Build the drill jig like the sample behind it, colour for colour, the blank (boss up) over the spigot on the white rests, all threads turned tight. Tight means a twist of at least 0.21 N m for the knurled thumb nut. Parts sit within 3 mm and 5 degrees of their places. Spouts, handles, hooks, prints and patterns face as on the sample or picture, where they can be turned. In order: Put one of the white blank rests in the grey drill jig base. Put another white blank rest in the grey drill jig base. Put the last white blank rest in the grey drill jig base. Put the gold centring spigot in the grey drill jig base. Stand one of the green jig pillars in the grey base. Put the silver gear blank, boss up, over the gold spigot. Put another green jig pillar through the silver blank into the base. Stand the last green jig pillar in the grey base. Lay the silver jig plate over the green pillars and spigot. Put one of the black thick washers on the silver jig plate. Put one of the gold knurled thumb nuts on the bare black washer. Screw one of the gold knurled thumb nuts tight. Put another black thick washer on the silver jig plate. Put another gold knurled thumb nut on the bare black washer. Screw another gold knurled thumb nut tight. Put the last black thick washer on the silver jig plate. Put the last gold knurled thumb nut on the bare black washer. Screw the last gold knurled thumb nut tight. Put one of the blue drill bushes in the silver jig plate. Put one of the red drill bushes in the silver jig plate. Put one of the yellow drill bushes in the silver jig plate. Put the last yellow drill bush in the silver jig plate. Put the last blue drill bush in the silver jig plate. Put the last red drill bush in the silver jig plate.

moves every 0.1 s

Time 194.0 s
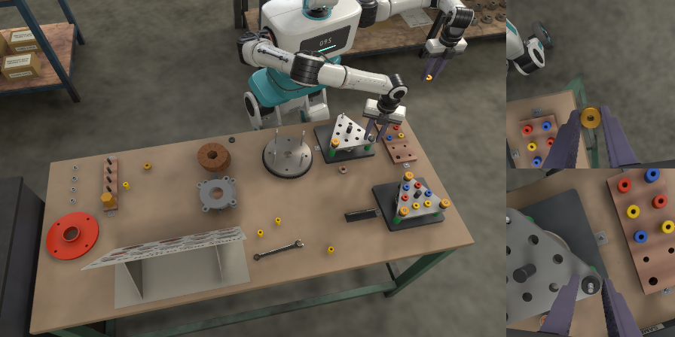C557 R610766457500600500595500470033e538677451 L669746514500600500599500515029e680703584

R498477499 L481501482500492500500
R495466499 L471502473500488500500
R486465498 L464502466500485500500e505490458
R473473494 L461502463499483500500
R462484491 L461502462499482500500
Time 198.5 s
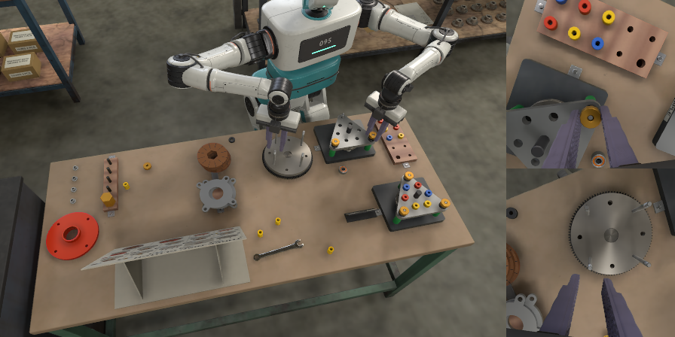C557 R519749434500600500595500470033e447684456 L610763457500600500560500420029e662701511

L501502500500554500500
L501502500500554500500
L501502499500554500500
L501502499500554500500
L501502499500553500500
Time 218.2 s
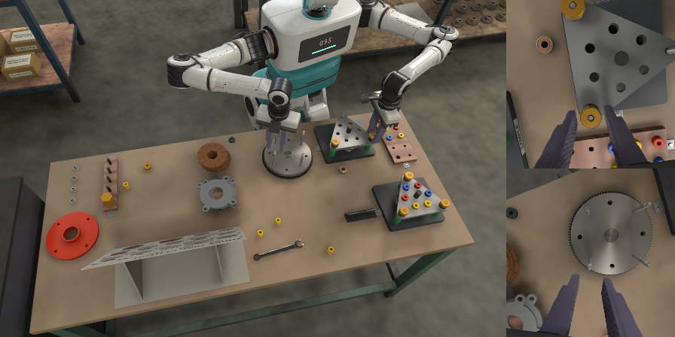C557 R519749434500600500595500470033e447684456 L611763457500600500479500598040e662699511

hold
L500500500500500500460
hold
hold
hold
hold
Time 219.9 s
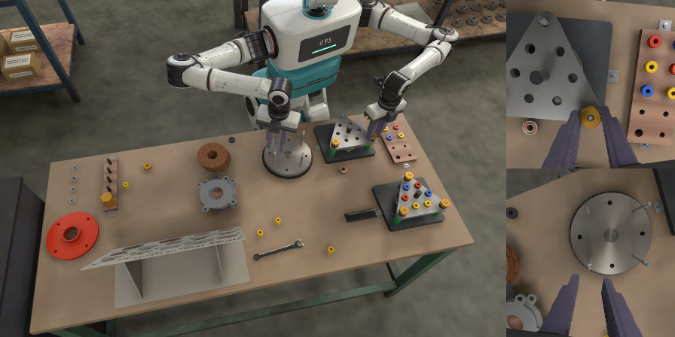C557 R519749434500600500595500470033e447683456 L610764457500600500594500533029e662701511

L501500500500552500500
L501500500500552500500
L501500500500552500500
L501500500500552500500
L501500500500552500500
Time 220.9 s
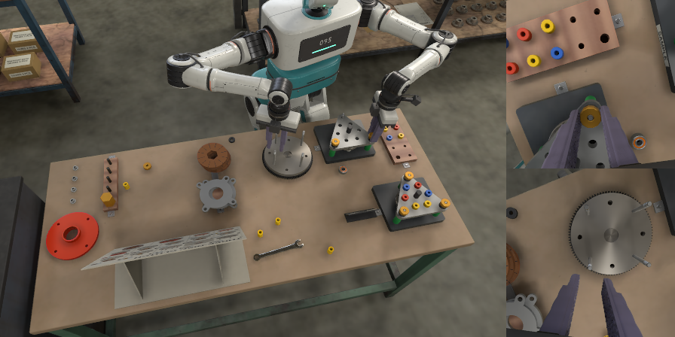C557 R519749434500600500595500470033e447684456 L610764457500600500494500400029e662704511

L501499500500552500500
L501499500500552500500
L501499499500552500500
L501499499499553500500e501498501
L500499500499554500500
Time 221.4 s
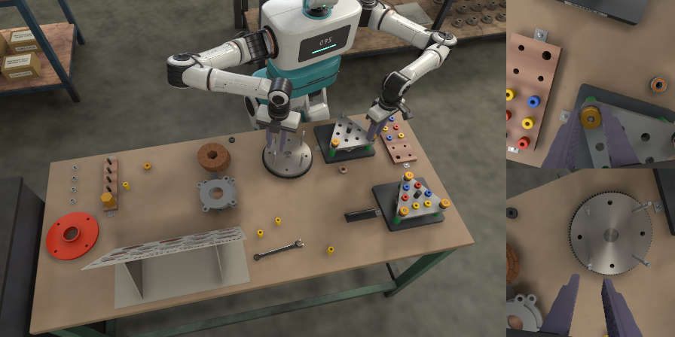C557 R519749434500600500595500470033e447683456 L611764457500600500414499448030e662704511

L500500501500554499500
L500500501500552500500
L501500500500535500500
L501500500500515500500
hold
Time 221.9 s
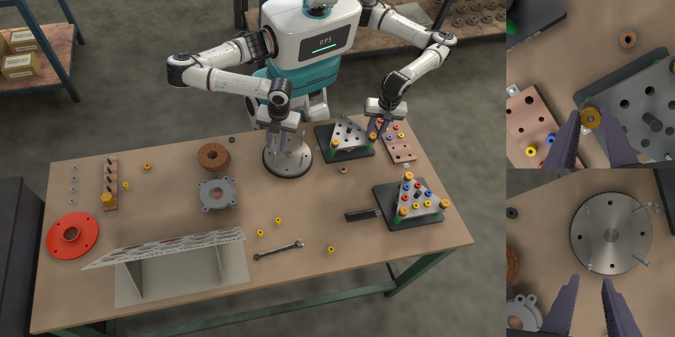C557 R519749434500600500595500470033e447683456 L610764457500600500401500516030e662705511

hold
L501500500500501499510
L501500500500501499508
hold
hold
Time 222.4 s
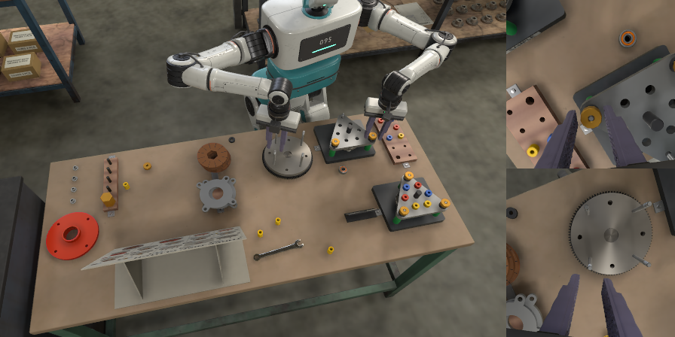C557 R519749434500600500595500470033e447683456 L611764457500600500402500517039e662704511

hold
hold
R498500500500500500503 L499497500
R492500501500499500500 L500491500
R485500503500497500500 L500483500
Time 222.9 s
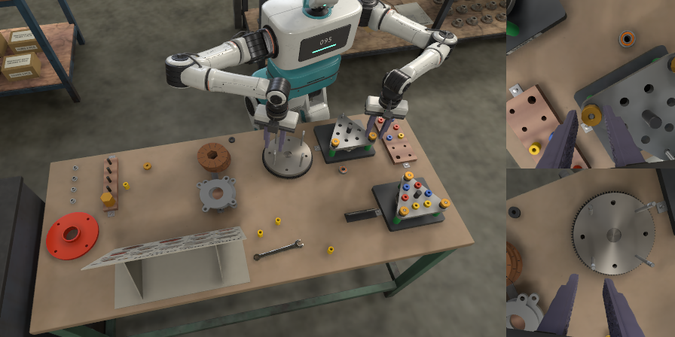C557 R517749434500600500596500471036e446684456 L611761457500600500402500517037e662704511

R476500504500495500500 L500474500
R473500504499495500500 L500471500
R478500503500496500500 L499476500
R487500502500497501500 L500485500
R495500501
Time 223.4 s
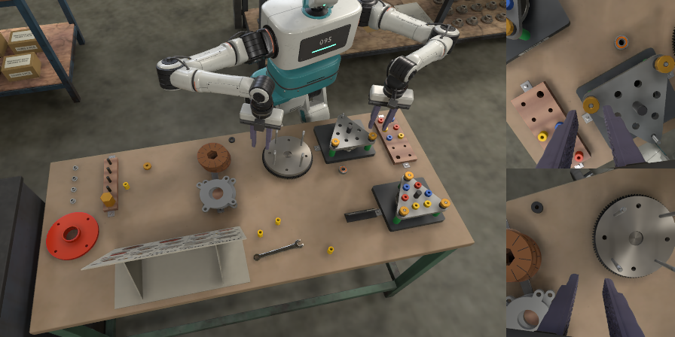C557 R506749436500600500598500478036e437693463 L611749457500600500402501517037e661698510

L500499500
R500500500
hold
B497500500
B487500498
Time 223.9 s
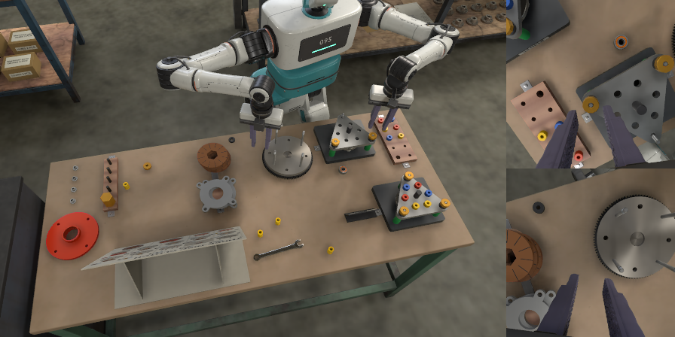C557 R506749436500600500598500478036e437693463 L610749457500600500402500518037e661697510

B472500495
B458500493
B449500491
B446501491
B449501492
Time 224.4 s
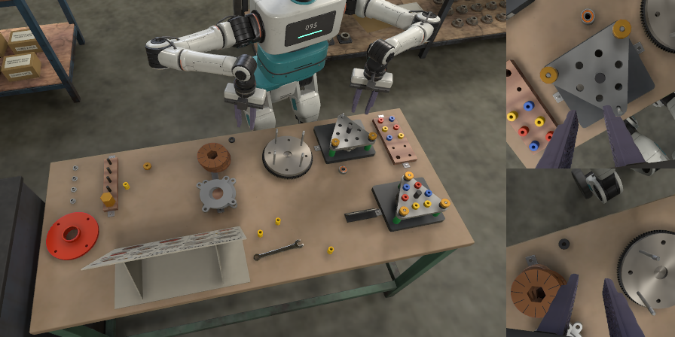C557 R492749460500600500597500475036e425693486 L597749478500600500402501520037e650697527

R500500500 B458500493
B472500495
B488500498
B499500507
B502500517
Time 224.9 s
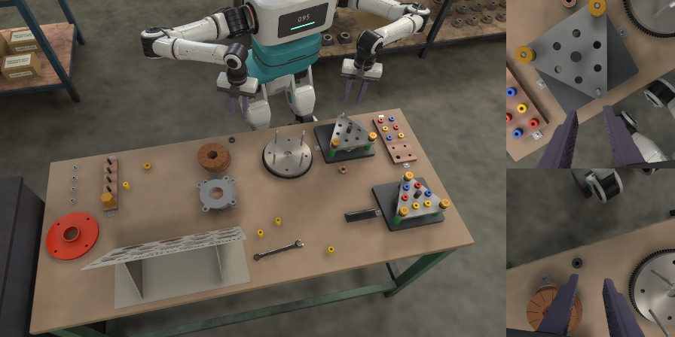C557 R488749469500600500597500476036e419693500 L593749487501600500402501520037e644697539

B501500521
B500500514
hold
hold
hold
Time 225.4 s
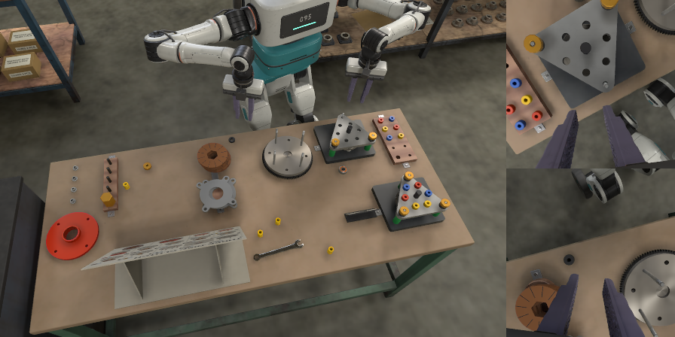C557 R491749468500600500598500479036e422693494 L596749489500600500401500517037e646697543

hold
hold
R494503501
R488507502
R481516503
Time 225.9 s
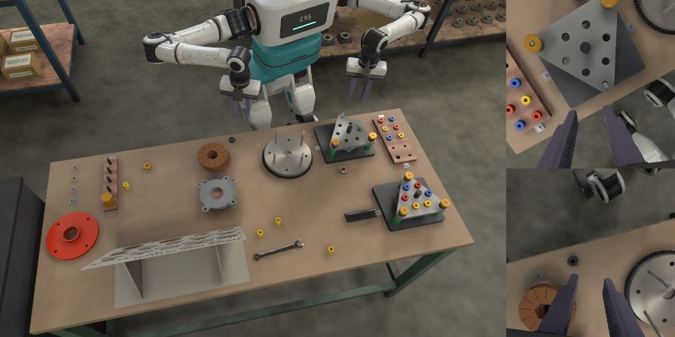C557 R488752468500600500598500479036e420696496 L596749489500600500401500517037e646697543

R476526503
R478535503
R484541502
R490542501
R495538500
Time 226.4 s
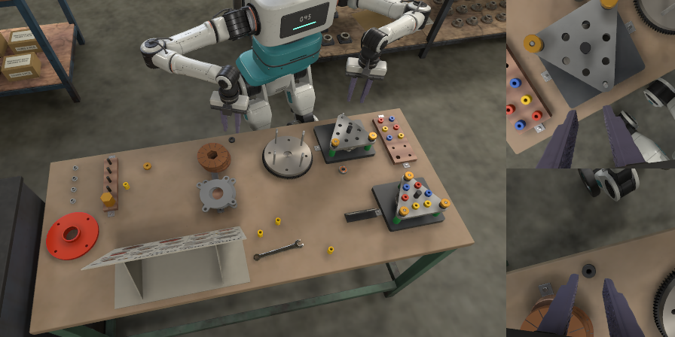C557 R479772469500600500598500479036e414709506 L596749489500600500401500517037e646697543

R498528500
R499517500
R500508500
hold
hold
hold
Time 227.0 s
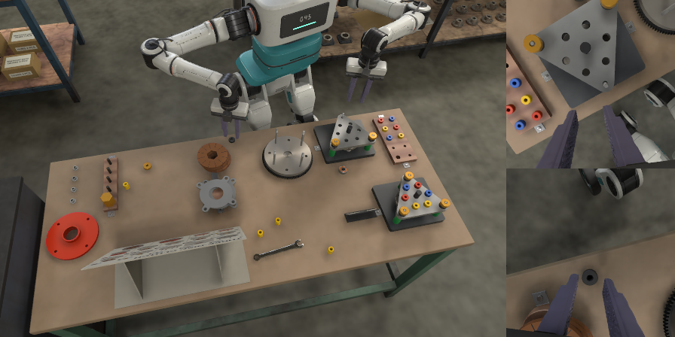C557 R479779469500600500598500479036e413710507 L596749489500600500401500517037e646697543

R499504500
R499509500e500497499
R500513500e500496498
R500514500e501498498
R500513500e499500499
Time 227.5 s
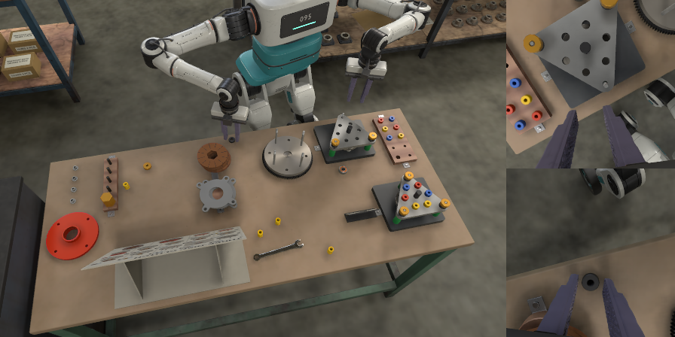C557 R478784469500600500598500479036e414709506 L596749489500600500401500517037e646697543

R500510500
hold
R500501500
hold
R500500500500500500464
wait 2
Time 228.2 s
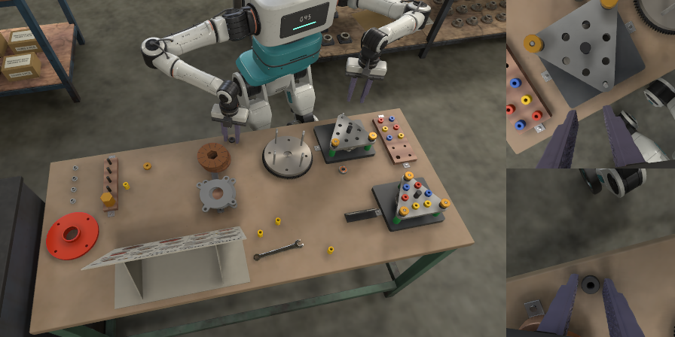C557 R478786470500600500598500479036e414709506 L596749489500600500401500517037e646697543

hold
hold
hold
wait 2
R500492500 L505500505500499500500
R500482500 L512500512500497500500
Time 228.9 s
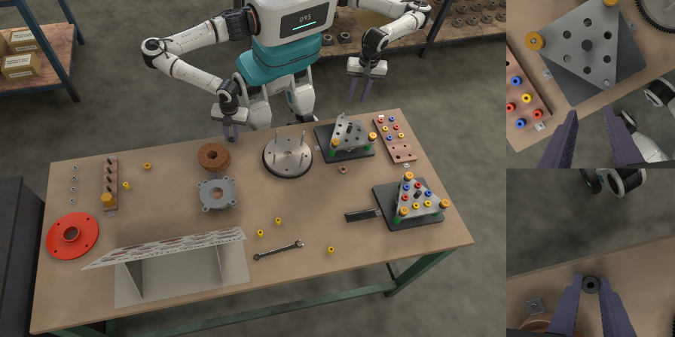C557 R478784469500600500598500479025e413709506 L597749491501600500401501516037e647697544

R501468501 L521500522500496500500
R501457500 L529500530500494500500
R503451500 L534500535500493500500
R508450501 L536500537501493500500
R516455502 L536500537501493500500
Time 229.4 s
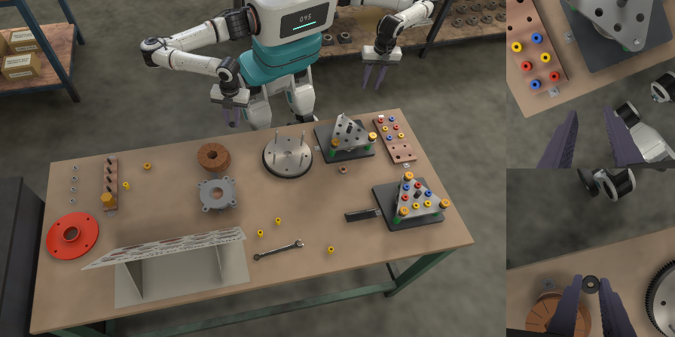C557 R481760470500600499598500479025e414707505 L614749508500600499400500504037e659700562

R525464503 L536500536501492500500
R535478504 L536500536501492500500
R544490505 L536500536501493500500
R549497505e533471467 L534500535501493500500
R552500506e539470468 L531500532501494500500
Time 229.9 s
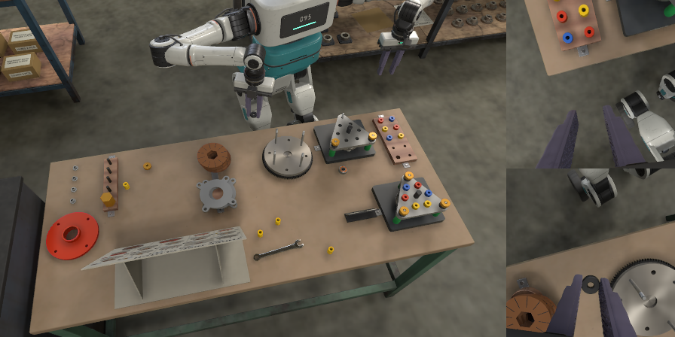C557 R503751473499600500598501479025e428693488 L633749528500600500401500490037e667702589

R553500506e543473470 L523500524500495500500
R553500506e546477473 L515500515500497500500
R553500505e548480477 L507500507
R553501505
R553501505
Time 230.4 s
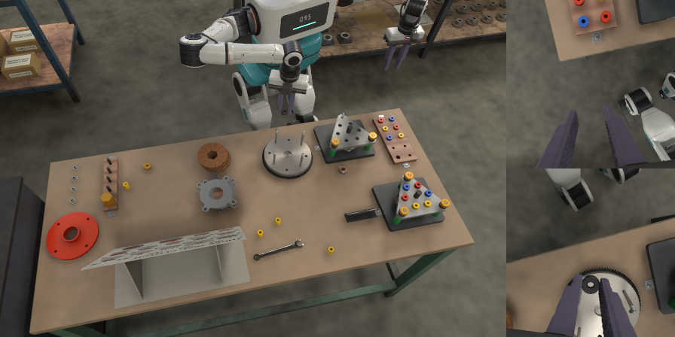C557 R532752476499600500598501479025e455680474 L638749534500600500401500486037e668703600

R553500505
R553500505
R553500505
R552500506e552494499
R553499506e551495503
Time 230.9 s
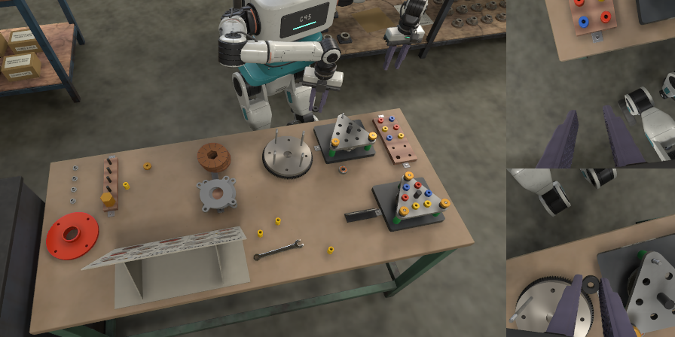C557 R561751480499600500598501479025e484676470 L638749534500600500401500486037e668703600

R553500505
R552501505
R547505504
R539509504
R524512501
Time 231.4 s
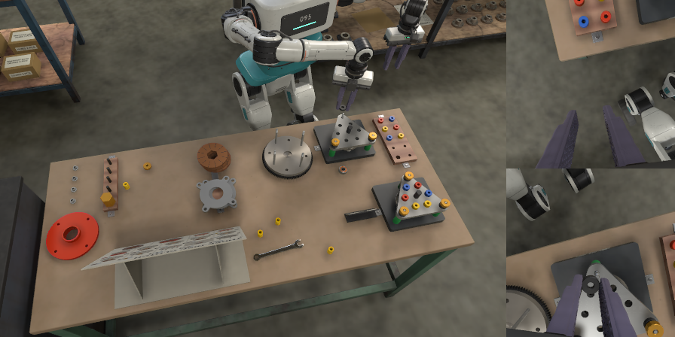C557 R585754483499600500598501479025e510679475 L638749534500600500401500486037e668703600

R510513500
R502508499
hold
hold
hold
R500505500
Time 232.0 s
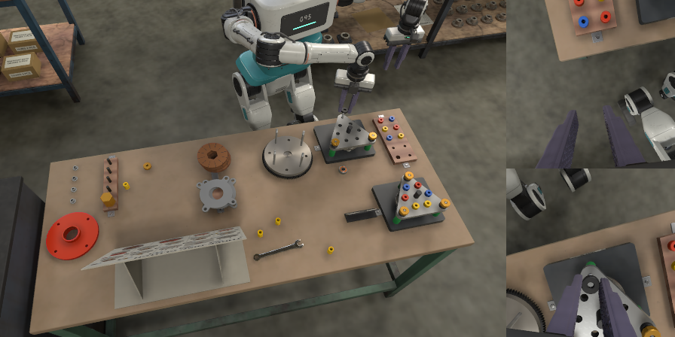C557 R587757483500600500598500479025e513680475 L638749534500600500401500486037e668703600

R500510499
R500511499
R500509500
R500505500
R500502500
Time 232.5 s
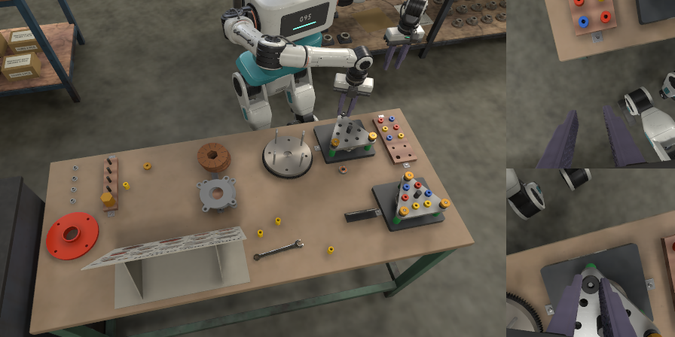C557 R587762483500600500598500479025e513683474 L638749534500600500401500486037e668703600

hold
hold
R500506500
R500511500
R500512500
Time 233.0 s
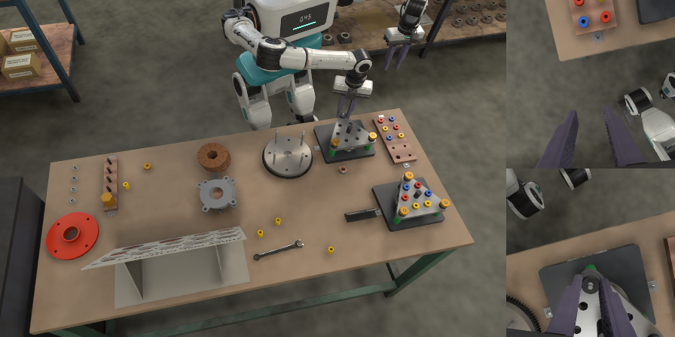C557 R587765483500600500598500479025e513684474 L638749534500600500401500486037e668703600

R500509500
R500505500
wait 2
R500502500500500500510
R500502500500500500508
hold
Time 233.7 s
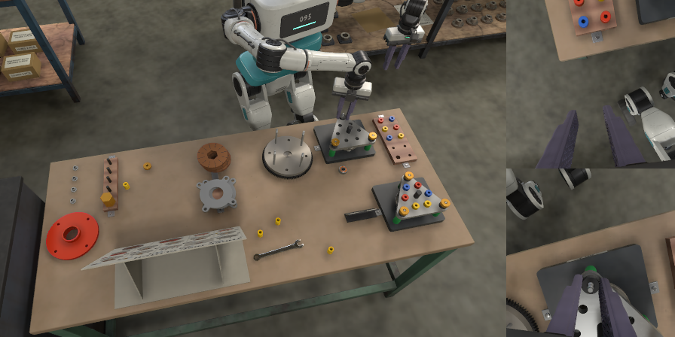C557 R587766483500600500598500479026e514685474 L638749534500600500401500486037e668703600

hold
R500500500
hold
R500495500
R500488500
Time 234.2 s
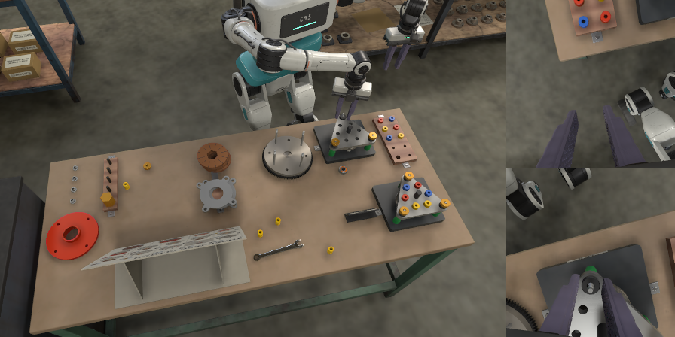C557 R587766483500600500598500479033e514685474 L638749534500600500401500486037e668703600

R498478499
R494470498
R484471496500500500507
R470479493
R458488491
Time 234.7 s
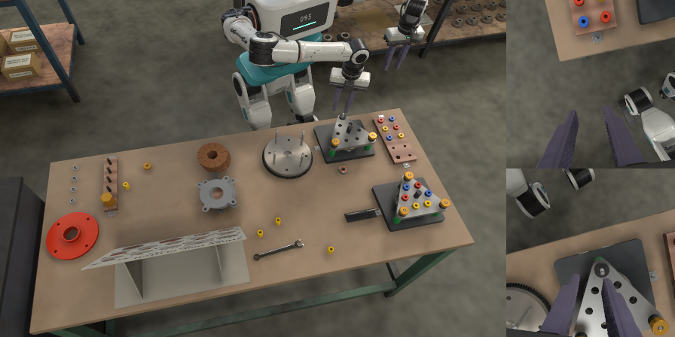C557 R580753481500600499598500479033e505678473 L638749534500600500401500486037e668703600

R451495489
R448499488
R447500488e448499497
R448500488e448500501
R448500488e449504504
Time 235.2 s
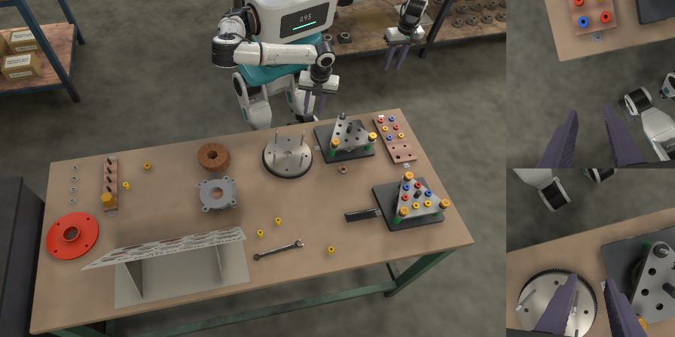C557 R552752474501600499598499479040e477677470 L638749534500600500401500486037e668703600

R448501487e449508506
R448500487e450511509
R447500488e451512513
R448500488e452512517
R448500488e455514520
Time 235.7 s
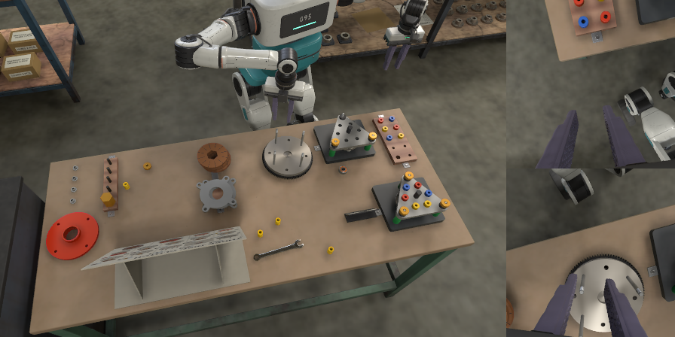C557 R523752467501600500598499479040e448683476 L638749534500600500401500486037e668703600

R448500488e458517522
R448500488e459519525
R448500488
R448500488
R449500488
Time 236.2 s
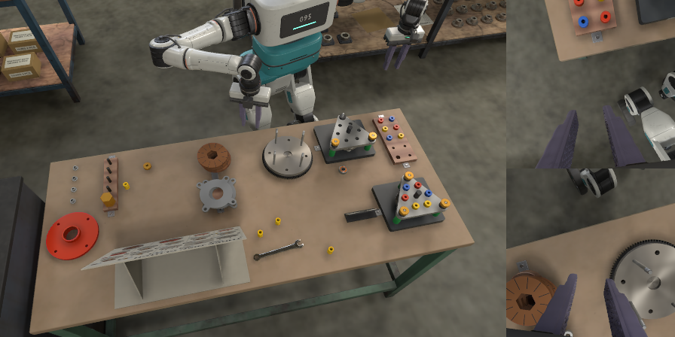C557 R495752461501600500598499479040e426695490 L638749534500600500401500486037e668703600

R449500487
R448500487
R448500487
R448500487
R448499487500500501500
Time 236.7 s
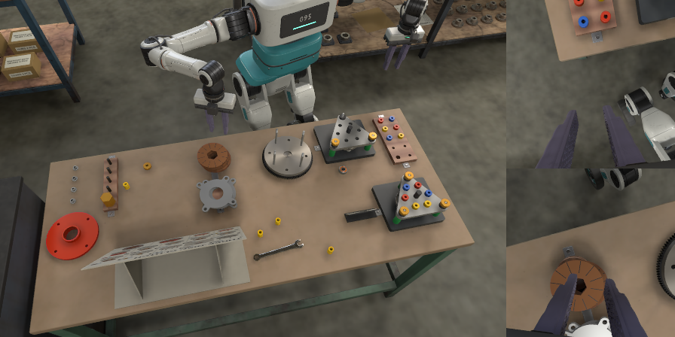C557 R466752453501600500598499479040e415706504 L638749534500600500401500486037e668703600

R448500487
R448500487e495513514
R448500487
R448499487
R448499487
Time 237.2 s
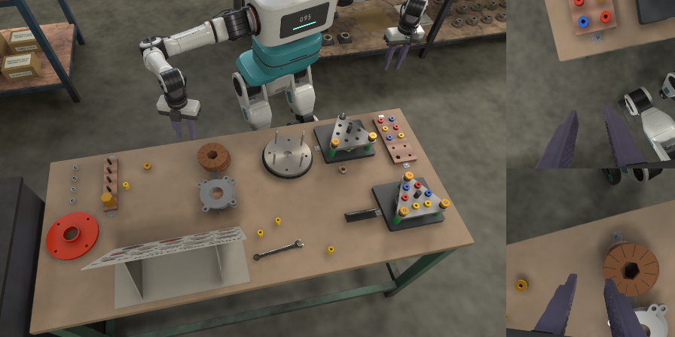C557 R438752447501600500598499479040e411712512 L638749534500600500401500486037e668703600

R448499487
R448500487
R450501486
R453504487
R460513489
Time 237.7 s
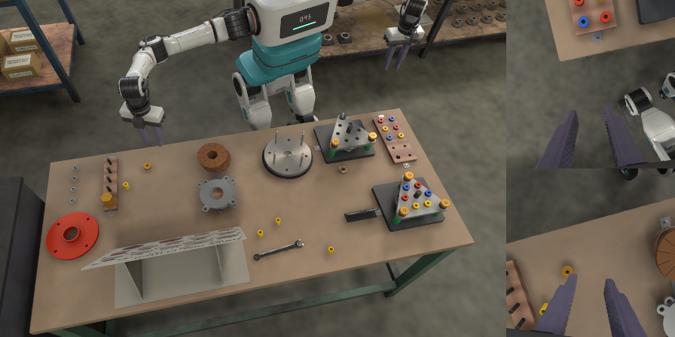C557 R410753440501600501598499479040e411710511 L638749534500600500401500486037e668703600

R468527490e503503497
R478538492
R487544494
R494540498
R498529499
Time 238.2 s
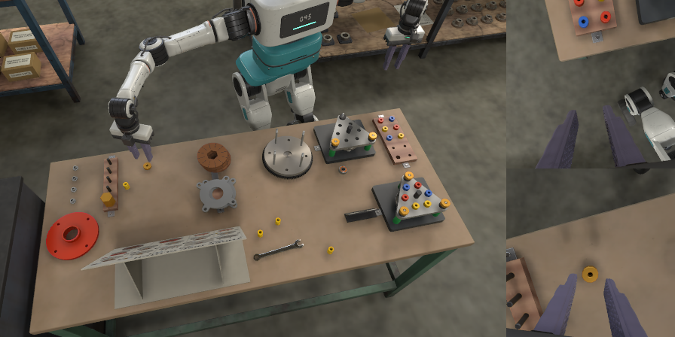C557 R399772437500600501598500479040e412711511 L638749534500600500401500486037e668703600

R500516499
R500506499
hold
hold
R500505500
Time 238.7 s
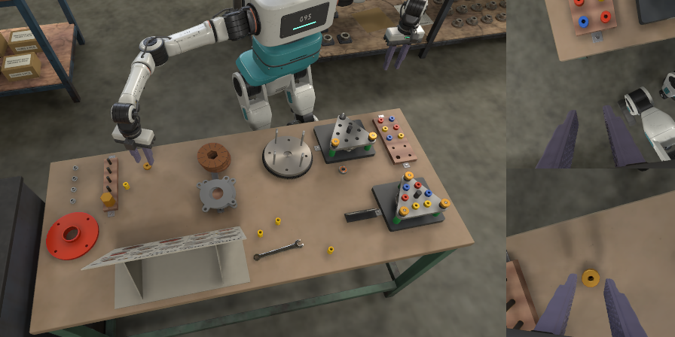C557 R399777437500600500598500479040e411712511 L638749534500600500401500486037e668703600

R501511500
R501515500
R500516499
R500514500
R500511501
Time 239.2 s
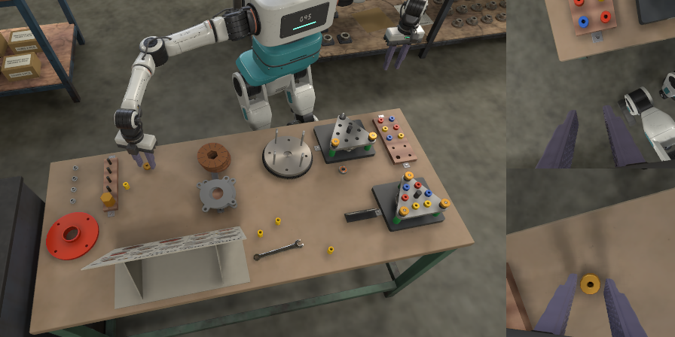C557 R400784437500600500598500479040e411711511 L638749534500600500401500486037e668703600

R500506500
hold
hold
R500500500500500500460
hold
hold
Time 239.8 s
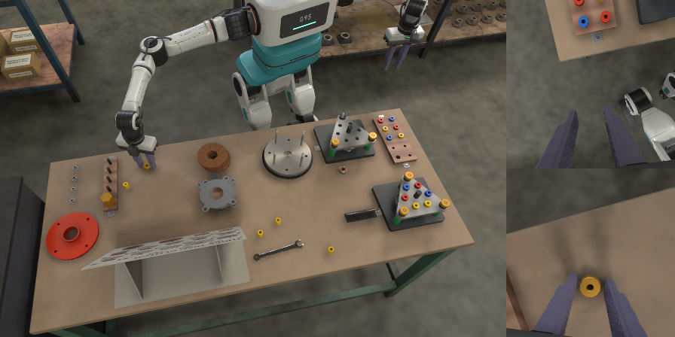C557 R400786437500600500598500479032e411711511 L638749534500600500401500486037e668703600

hold
hold
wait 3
R500492500
R500481500
R500467500500499500500
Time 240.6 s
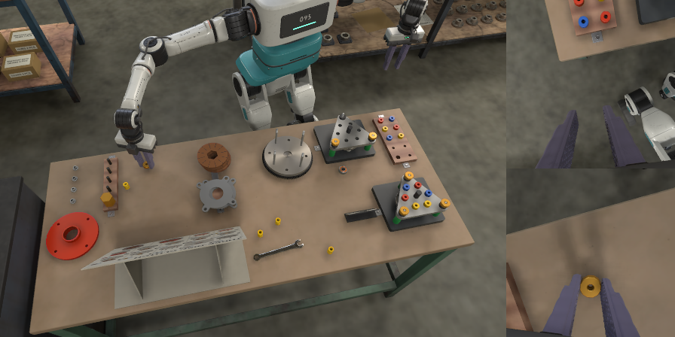C557 R400782437500600500598500479029e411711511 L638749534500600500401500486037e668703600

R501456500500496499500
R504450501500489500500
R508449502501482500500
R516455504501477500500
R526465506501474500500e502500497
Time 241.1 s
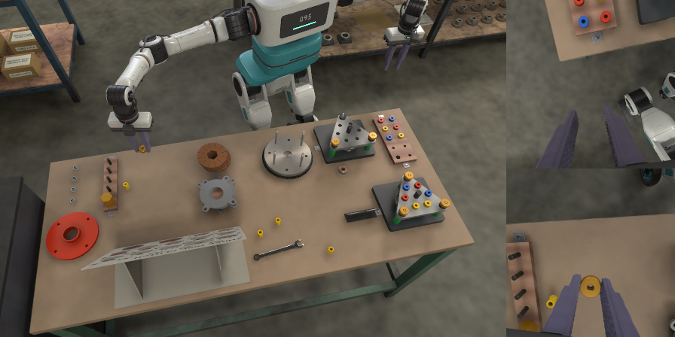C557 R403756438500600500600500504029e412709510 L638749534500600500401500486037e668703600

R536479508500475500500e500505501 Le500498501
R544491510500476500500e499506503
R549498512501477500500
R552500513501478499500
R553501513501479499500
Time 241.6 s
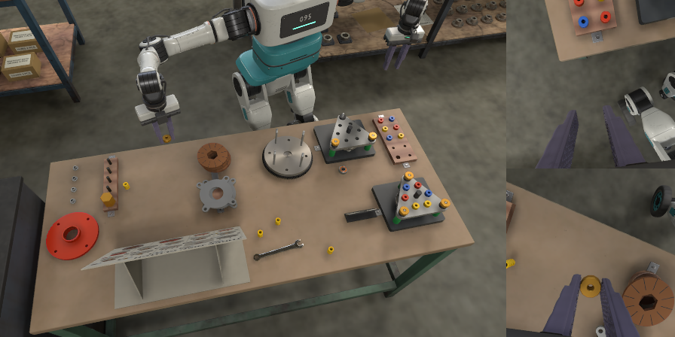C557 R427750444499600499588501548029e411711512 L638749534500600500401500486037e668702600

R553501512501479498500
R554501512501479498500
R554501512500479499500
R553501513500479499500
R553501513501479499500
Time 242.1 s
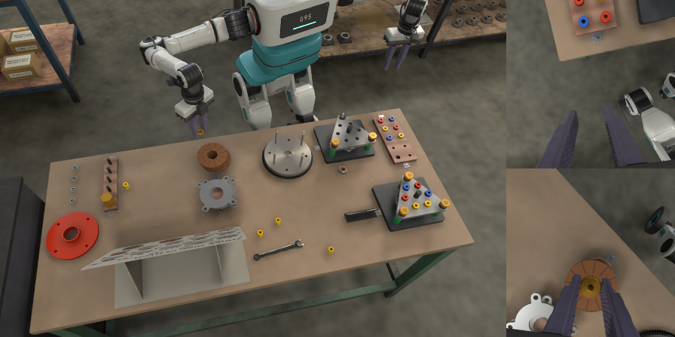C557 R455751451499600499562501578029e413708508 L638749534500600500401500486037e668702600

R554501512501479499500
R554500512501479499500
R553500512501479499500
R553501513501479499500e519480475
R554501513501479498500e523477474
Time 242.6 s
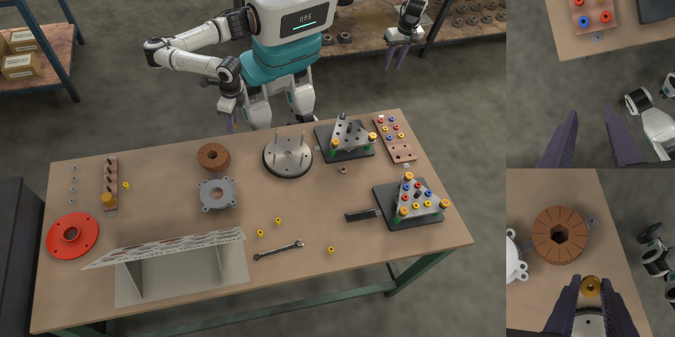C557 R484751458499600500526500596029e421699495 L638749534500600500401500486037e668702600

R553500512500479498500e526478474
R553500512500479499500e531477473
R553500512500479499500
R554500512501479499500
R554501512501479499500
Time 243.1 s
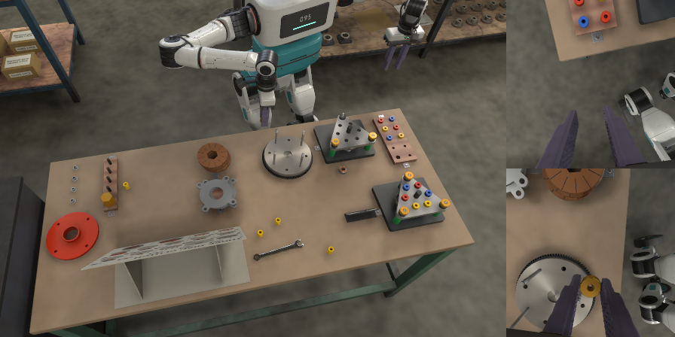C557 R512751465499600500486500599029e440687480 L638749534500600500401500486037e668702600

R553501512500479499500
R553500512500479499500e547487481
R553499513500479499500e547487485
R552500513500479499500e549491488
R552500512500479499500e550496490
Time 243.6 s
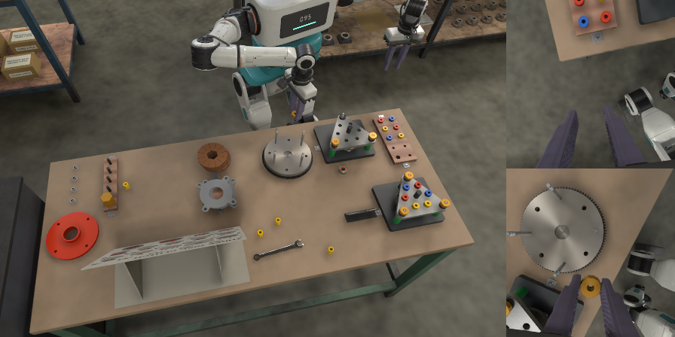C557 R541751472499600500448500586029e467680470 L638749534500600500401500486037e668702600

R553500511501479499500e551498493
R552500512500479499500e551499497
R552500512500479499500e550500501
R552500512500479499500
R551501512500480499500
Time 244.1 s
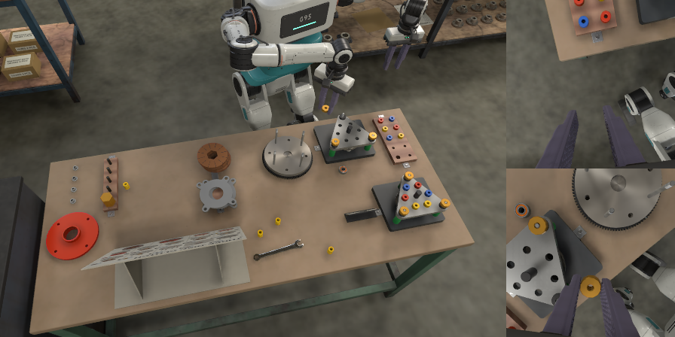C557 R570751479499600501419499558029e496680470 L638749534500600500401500486037e668702600

R546504511500481499500
R539509509500482499500
R524512505499485499500
R510513501499489499500
R503508499500494499500
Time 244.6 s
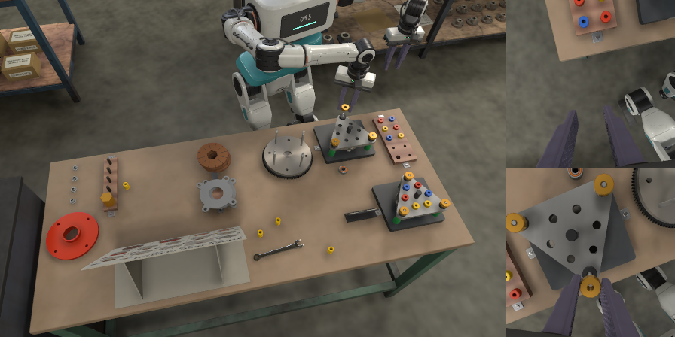C557 R587756483500600500405500531029e512685473 L638749534500600500401500486037e668702600

hold
hold
hold
R499504499
R499509499
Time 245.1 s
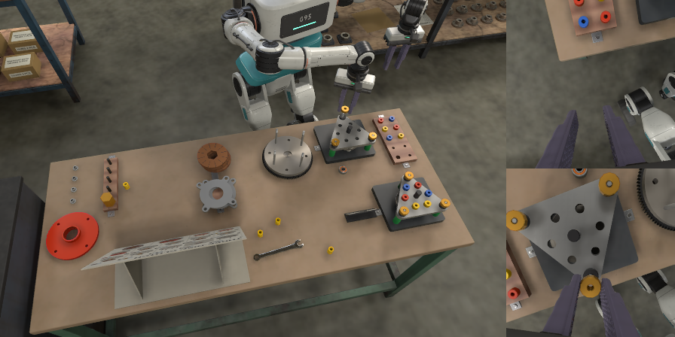C557 R587758483500600500404500530029e512686473 L638749534500600500401500486037e668702600

R499511499
R500510500
R500511500
R500510500
R500506500
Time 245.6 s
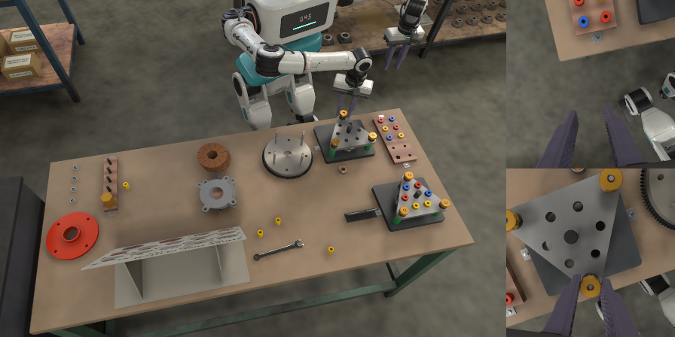C557 R587763483500600500404500530029e513688472 L638749534500600500401500486037e668702600

hold
hold
R500502500500522500500
R500502500500545500500e500493502
R500502500500553500500
R500502500500554500500
